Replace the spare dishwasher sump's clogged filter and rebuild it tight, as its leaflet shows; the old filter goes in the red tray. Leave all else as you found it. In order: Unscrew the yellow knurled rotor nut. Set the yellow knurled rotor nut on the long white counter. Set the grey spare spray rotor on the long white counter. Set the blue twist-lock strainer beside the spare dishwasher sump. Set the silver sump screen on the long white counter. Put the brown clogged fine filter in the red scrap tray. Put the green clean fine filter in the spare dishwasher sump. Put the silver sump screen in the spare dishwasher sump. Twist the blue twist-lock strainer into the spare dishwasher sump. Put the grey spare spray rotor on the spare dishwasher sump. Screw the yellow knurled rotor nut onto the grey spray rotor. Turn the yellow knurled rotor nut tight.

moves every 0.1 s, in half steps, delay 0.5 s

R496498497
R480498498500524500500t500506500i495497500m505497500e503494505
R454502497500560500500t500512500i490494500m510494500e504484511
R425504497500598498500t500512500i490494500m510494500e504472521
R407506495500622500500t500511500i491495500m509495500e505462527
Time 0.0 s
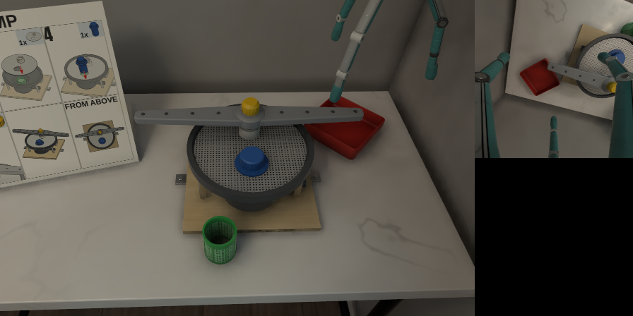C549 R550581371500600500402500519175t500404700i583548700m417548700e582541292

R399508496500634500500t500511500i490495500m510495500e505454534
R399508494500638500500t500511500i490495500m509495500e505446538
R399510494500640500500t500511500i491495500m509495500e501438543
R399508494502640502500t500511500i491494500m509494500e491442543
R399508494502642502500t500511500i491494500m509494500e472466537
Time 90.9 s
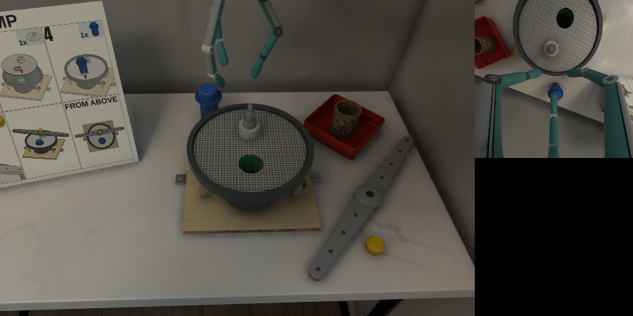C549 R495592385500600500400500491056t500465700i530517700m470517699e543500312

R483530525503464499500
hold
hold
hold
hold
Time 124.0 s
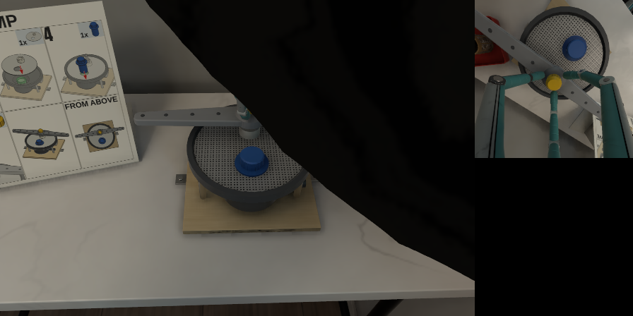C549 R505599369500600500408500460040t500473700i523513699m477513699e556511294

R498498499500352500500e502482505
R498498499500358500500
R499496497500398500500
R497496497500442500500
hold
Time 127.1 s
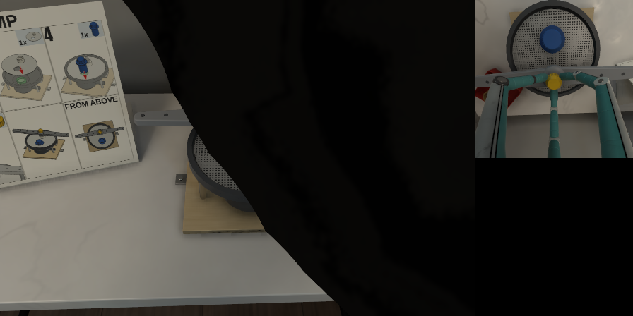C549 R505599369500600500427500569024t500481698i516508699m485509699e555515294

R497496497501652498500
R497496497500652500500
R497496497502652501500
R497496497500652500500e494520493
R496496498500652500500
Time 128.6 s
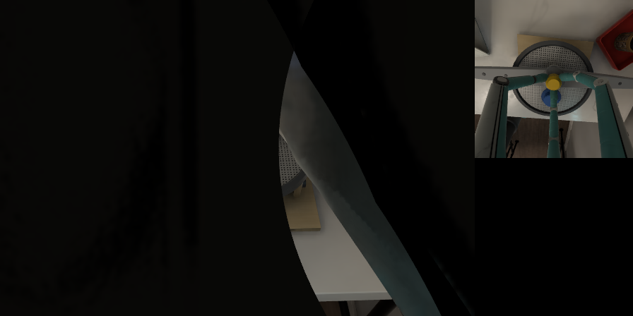C549 R505599369500600500591500459023t500482698i515508699m484509699e551528290

R496496498500466500500i501500500m499500500
R497496497500444500500t500498500i501500500m499501500
R499498497500412500500t500498500i502500499m499501499e513476501
R499498497500384500500t500497500i502500499m499501499
R499496497500364500500t500495501i506503500m495503500
R497498497500356500500
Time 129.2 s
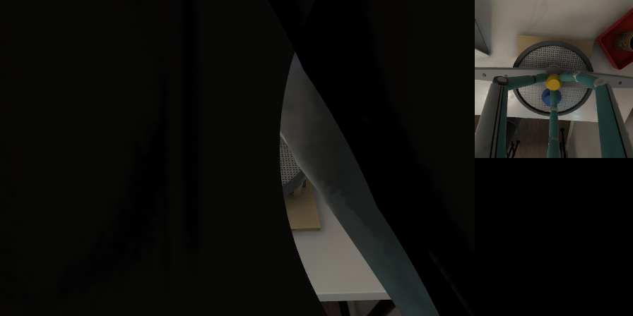C549 R505599369500600500593500462026t500481698i516510700m482510700e551528290

R499496497500352500500t500497501m497502500
R499498497500352500500
R498496499500352500500t500499500e512472507
R498498499500352500500
R498496499500352500500
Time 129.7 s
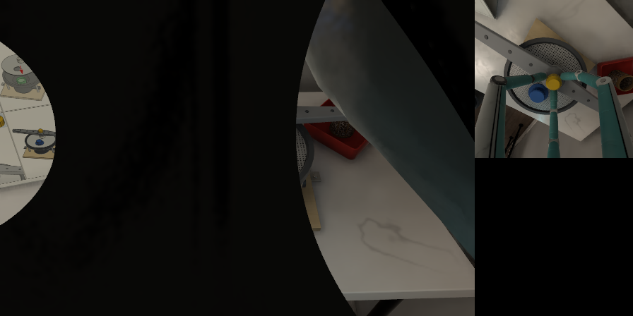C549 R505599369500600500595500531036t500476699i521512699m479512699e553523291

R499498497500352500500
R499496497500352500500
R497498497498350499500
R498496499500350500500e506476507
R499498497500352500500
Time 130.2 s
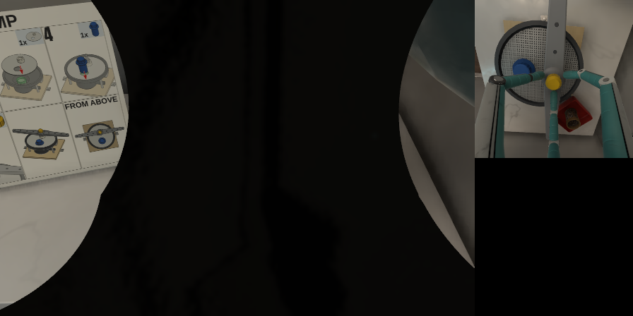C549 R505599369500600500521500598041t500473699i523514700m477513699e555518292

R498496499500352500500
R497498497500352500500
R499496497501352498500
R499498497501352498500
R499496497501352498500e505480504
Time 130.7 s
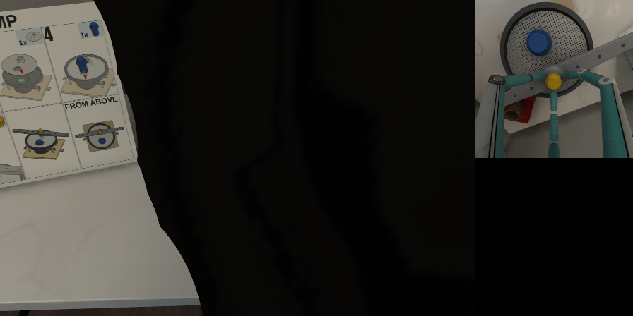C549 R505599369500600500426500567041t500473699i523514700m477513699e556514294

R496496498500352500500
R497498497500350500500
R496498498500350500500
R499498497500352500500
R498496499500352500500
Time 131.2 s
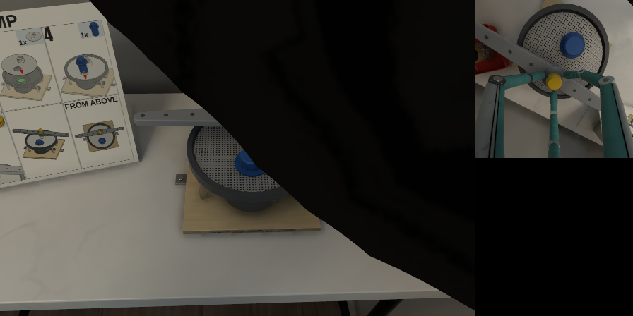C549 R505599369500600500405500470041t500473699i523514700m477513699e556511294

R499496497500352500500e502482505
R499496497500358500500
R499498497500398500500
R496498498500442500500
hold
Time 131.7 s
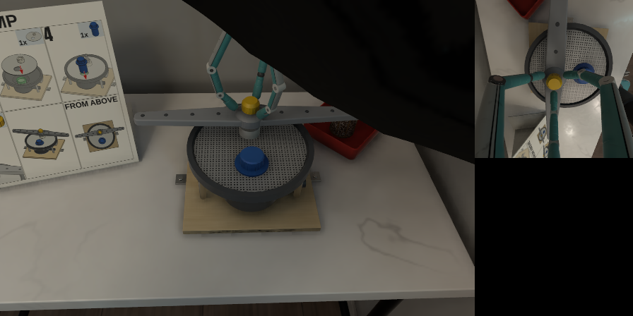C549 R505599369500600500478500402041t500473699i523514700m477513699e557508295

R496496498
hold
hold
hold
R499498497500504500500t500502500i497498500m502499500
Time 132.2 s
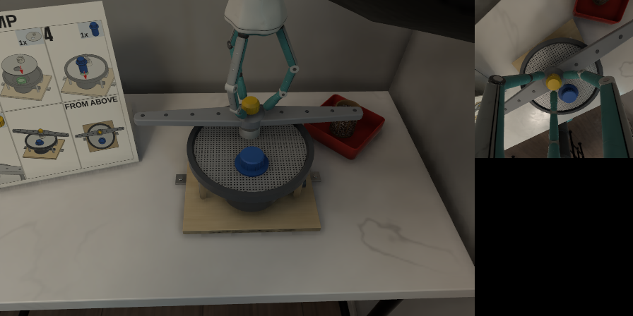C549 R505599369500600500550500413041t500473699i523514700m477513699e557506296

R499498497500510500500t500505500i495497500m504498500
R499498497500520500500
R499496497501534498500t500505500i495497500m504498500
R499496497501570498500t500504500i496497500m504498500
R497498497500606500500t500504500i497498500m504498500
R497498497502634501500t500503499i495497498m504497498e500512496
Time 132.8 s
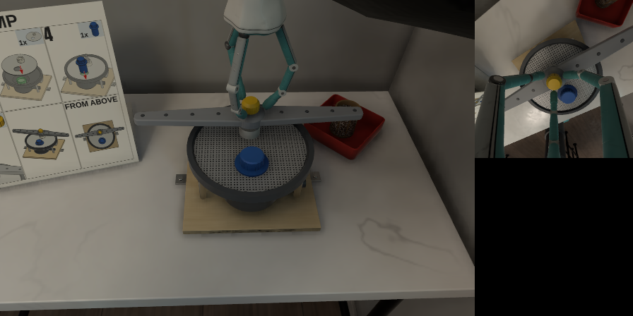C549 R505599369500600500551500414036t500476699i521512700m479512699e557506296

R498498499502646501500t500511496i484493494m513491495
R499498497500650500500t500518493i475488489m521485490
R498498499500652500500t500519493i473487489m523484490
R496496498500652500500e497514497
R496496498500652500500
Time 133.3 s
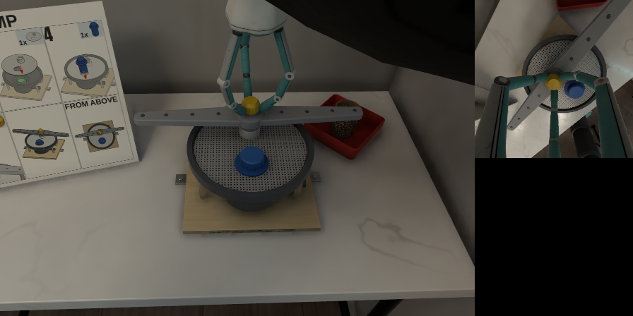C549 R505599369500600500501500400026t500481700i517508700m483511699e557508295

R496496498500652500500
R496496498500652500500
R496496498500652500500e498514495
R498496499500652500500
R498496499500652500500
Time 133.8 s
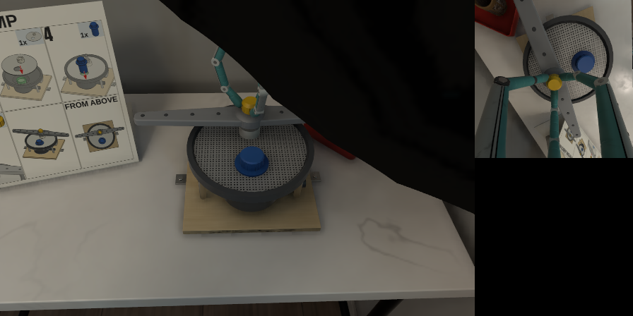C549 R505599369500600500413500451023t500483698i516508699m484510699e556511294

R498496499500652500500
R498496499501652498500
R498496499501652498500e496518494
R498496499501652498500
R498496499500652500500i473488489m522484490
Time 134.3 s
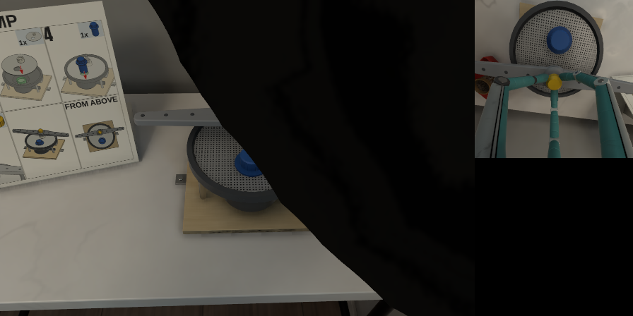C549 R505599369500600500415500552023t500483698i516508699m484510699e556514293

R498498499502652501500
R501496498502652501500e497518492
R501496498500652500500
R499496497500652500500
R499498497500652500500
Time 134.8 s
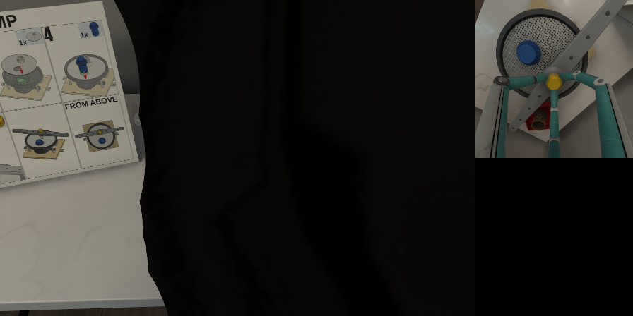C549 R505599369500600500504500600023t500482698i516508699m484510699e554518292

R499498497500652500500e492522492
R499498497500652500500
R499496497500646500500
R499496497500606500500
hold
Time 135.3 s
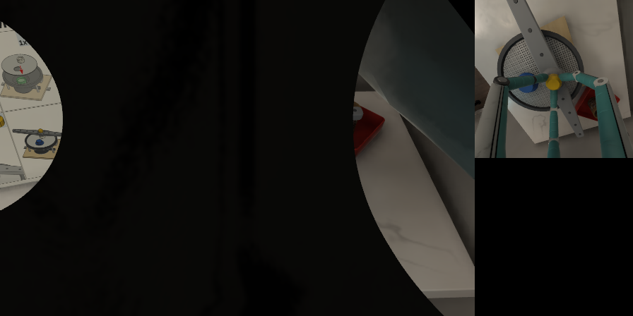C549 R505599369500600500590500544023t500482698i515508699m484509699e553523291

R497496497501522498500
hold
hold
hold
R497496497500494500500t500509498i487494496m512492496
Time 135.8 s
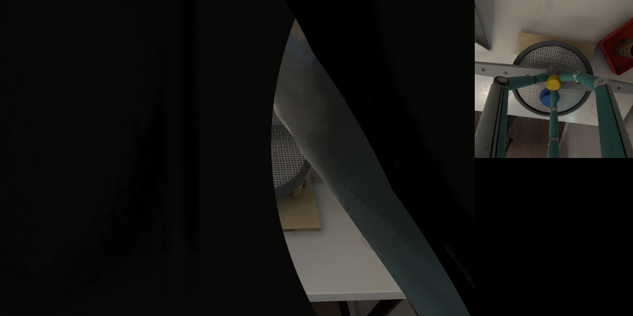C549 R505599369500600500592500460023t500482698i515508699m484509699e551527290

R499496497500486500500t500501500i499500500m500500501
R499496497500466500500t500499500i501500500m499500500
R497498497500444500500t500499500i501501500m499501500
R497498497500412500500t500498499i502501499m499501499
R497498497500386500500t500498499m499502499e513474506
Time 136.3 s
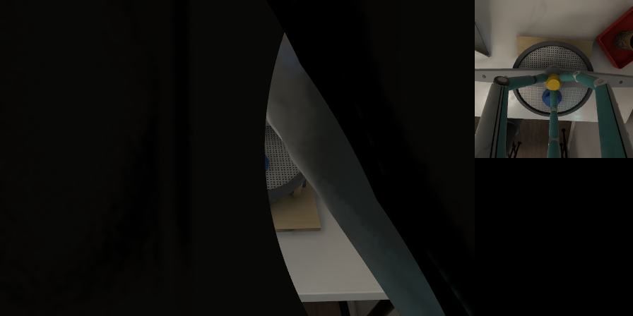C549 R505599369500600500591500458023t500482698i515509699m484509699e551528290

R498496499500368500500t500494500i506503500m496503500
R498496499500360500500t500495501
R499496497500356500500
R499498497500354500500t500499501
R499496497500354500500e508474506
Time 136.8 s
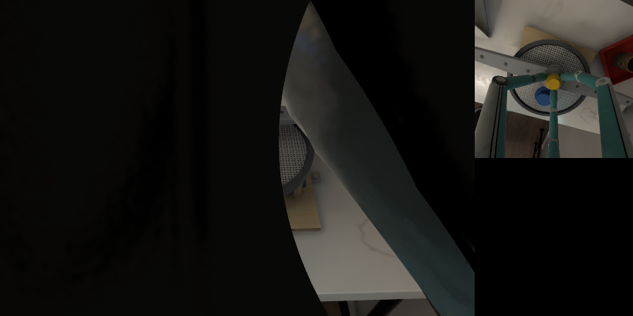C549 R505599369500600500600500492029t500479698i518511699m481510699e552526290

R497498497500356500500
R498496499500356500500
R499498497500356500500m499500500
R498498499500356500500
R498498499500356500500e506478507
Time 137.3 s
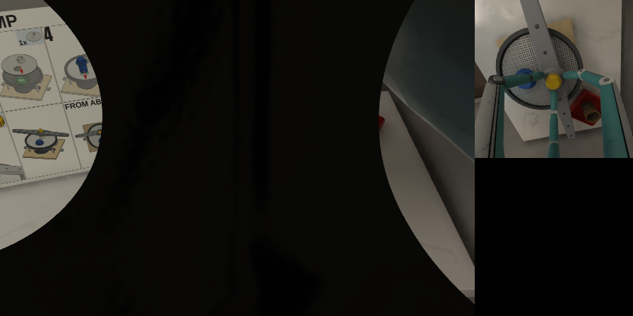C549 R505599369500600500553500585040t500473699i523514699m478513699e554520292

R497498497501356498500
R498496499501356498500
R497496497500354500500
R499496497500354500500
R499498497500356500500
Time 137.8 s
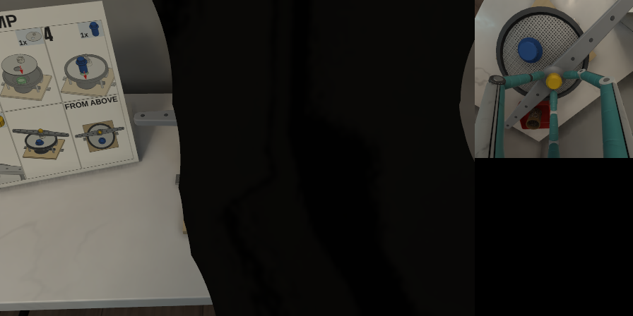C549 R505600369500600500456500590040t500473700i523514699m477513699e555516293

R498498499501364498500e504480506
R496496498501400498500
hold
hold
hold
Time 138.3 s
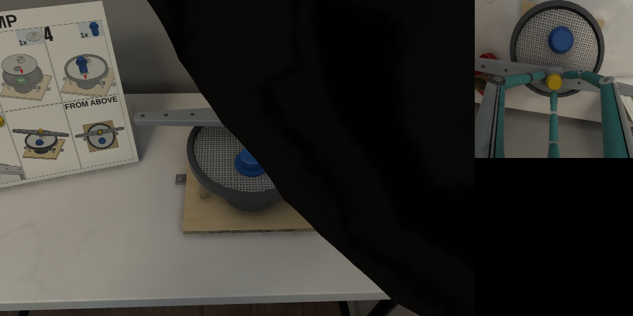C549 R505599369500600500400500509041t500473700i523514699m477513699e556513294

hold
R499498497500500500500
hold
hold
R498498499500504500500t500505500i496497500m504498500
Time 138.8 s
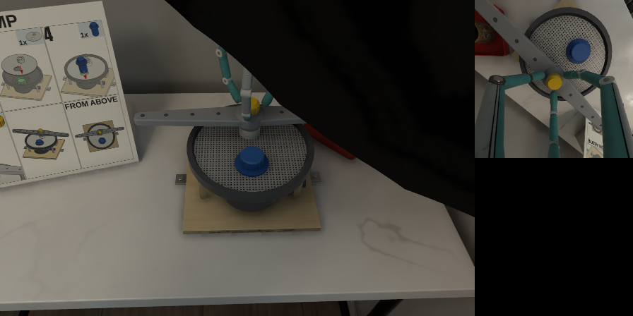C549 R505599369500600500406500466041t500473700i523514699m477513699e556511295

R496498498500508500500i492495500m508495500
R496498498500518500500t500505500i496498500m504498500
R497496497500532500500t500505500i496498500m504498500
R499496497500564500500t500503499i496498499m503499499
R499498497500594500500t500510496i486492495m513492495
R499498497500616500500t500518493i475487490m524485490
R498498499500626500500t500522491i470484486m529481486
R498496499500630500500t500521492m528481487
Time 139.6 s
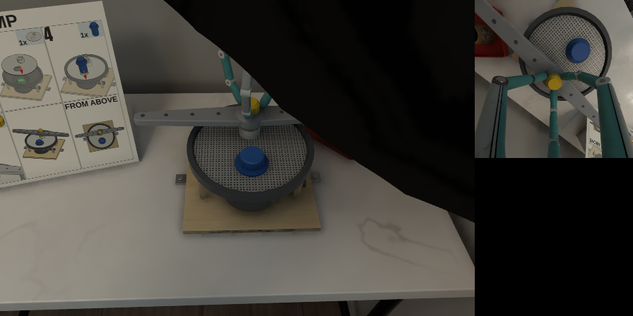C549 R505599369500600500404500472029t500479700i518510699m482510699e556511294

R496496498500632500500i470485487e497512497
R496496498500632500500
R496496498500630500500i469486487m527481487
R498496499500614500500
R498496499500596500500
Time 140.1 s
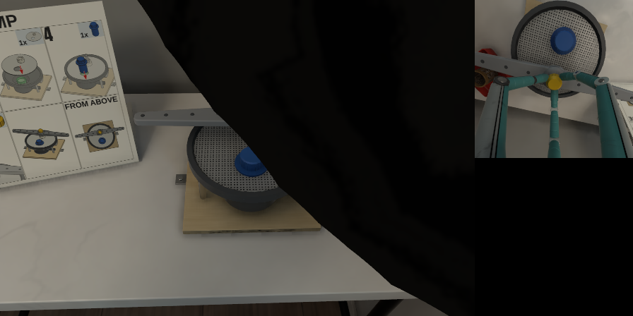C549 R505600369500600500408500539023t500483698i516508699m485510698e556514293

R499496497501582498500
R498496499501576498500
R499496497500576500500e501504498
R498496499500576500500
R499496497500574500500
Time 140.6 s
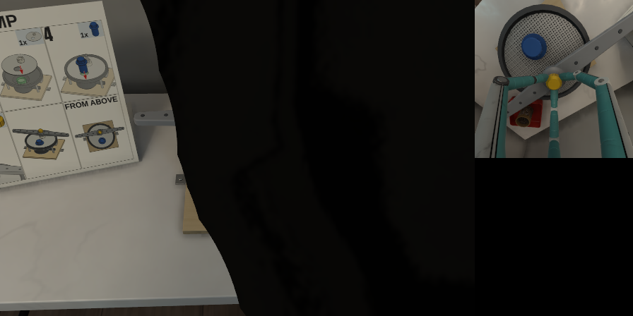C549 R505600369500600500472500596023t500482698i516508699m485510698e555517293

R498496499500574500500i469488487m526480487
R498496499500574500500
R496496498500572500500i467490486m524477487
R496496498501560498500
R496496498501544498500t500521493i465493486m522475487
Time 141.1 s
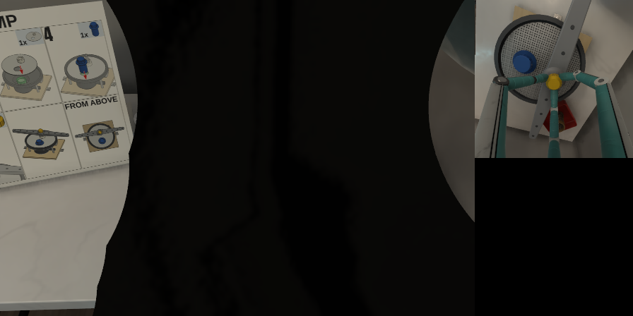C549 R505600369500600500526500597023t500482698i517507699m486510698e554519292

R498498499500500500500
Ri464495486m520474487
hold
hold
hold
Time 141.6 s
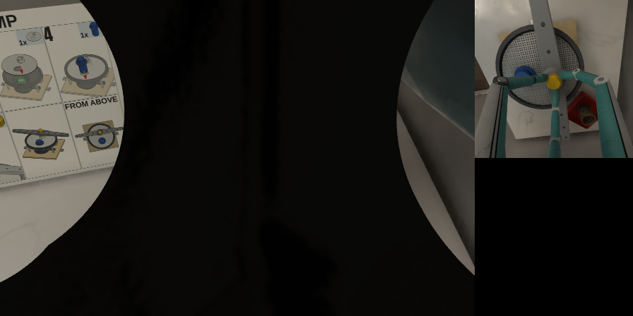C549 R505600369500600500567500574023t500482698i518505699m488512698e554521291

Ri464494486m521474487
R497496497501504498500
R497496497501508498500
R497498497501512498500
R499498497500514500500i463495486m521473487
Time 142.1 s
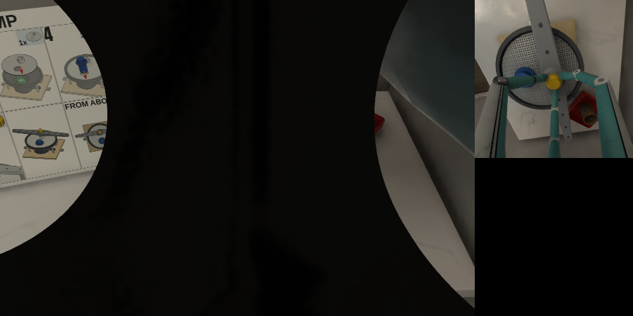C549 R505600369500600500564500576023t500482698i517507699m486510698e554521292

R499498497500514500500
R499498497500512500500t501520493i463496485m520472486
R499498497500510500500
R499498497500498500500t501520493i462497485m520471486
hold
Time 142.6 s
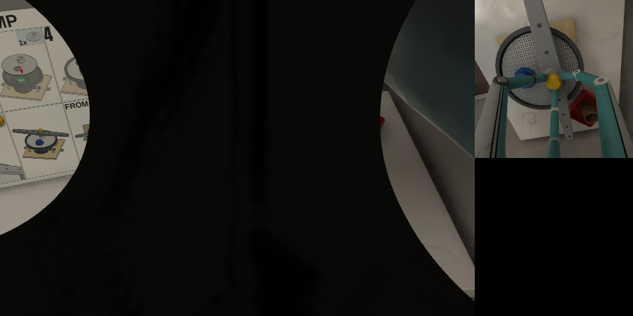C549 R505600369500600500568500574023t500482698i517507699m486510698e554521291

Rt501520493i462498485m519470486
hold
hold
R499496497t500511497i479496493m513486494
Rt500501500i498500500m501498500
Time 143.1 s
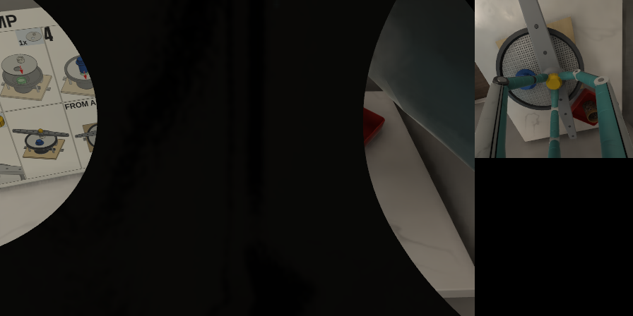C549 R505600369500600500569500572023t500482698i517507699m486510698e554522291

R498494499t500499500i500501500m499500500
Rt500499500i500502500m498500500
R496496498t500498500i500502500m497500500
R496492498500500500500t500498500i501502500
R497474497500492500500t500491500i507506500m491504500
R497448497500482500500t500485501i511509500m486506501
R496416489500470500500t500482501i514511500m483508501
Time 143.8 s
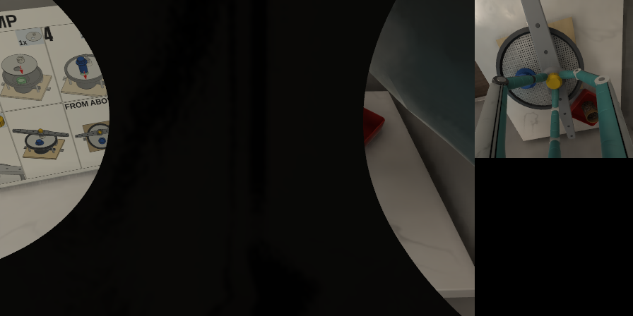C549 R505600369500600500569500572027t500480698i520507699m485512699e554521291

R495392482500462500500t500483500i514510500m484508500
R493386471500460500500t500491500m490506500
R492396464500464500500t500496500
R492420464500470500500m498501500
R491440470498478499500
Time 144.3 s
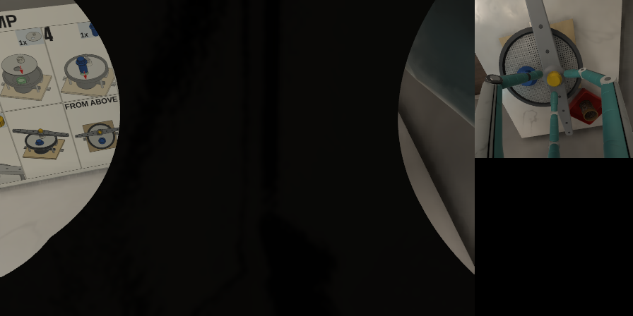C549 R505593369500600500563500578058t500463699i531517699m470517700e555519292

R494464478498486499500
hold
hold
hold
hold
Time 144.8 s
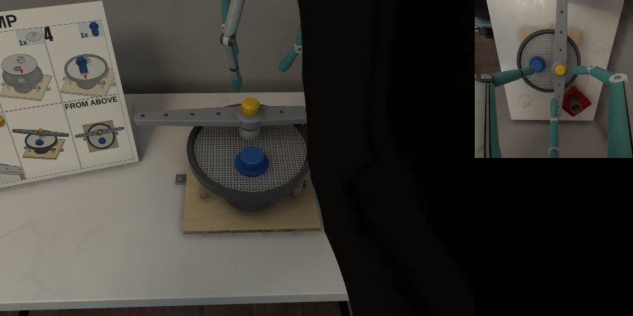C549 R504574363500600501543499590079t500454699i540523699m460523699e559511290

hold
hold
hold
hold
hold
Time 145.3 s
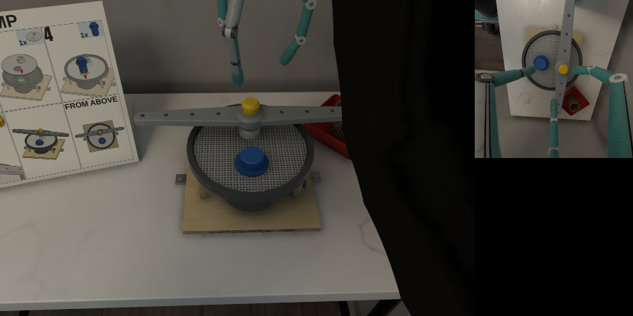C549 R504572361500600500540500592079t500454699i540523699m460523699e560511290

hold
hold
hold
hold
hold
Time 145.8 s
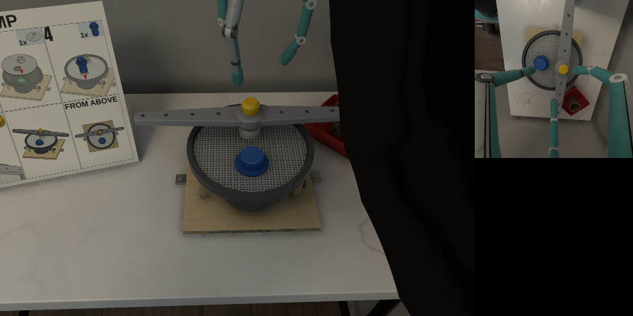C549 R504572362500600500540500592079t500454699i540523699m460523699e560511290

done
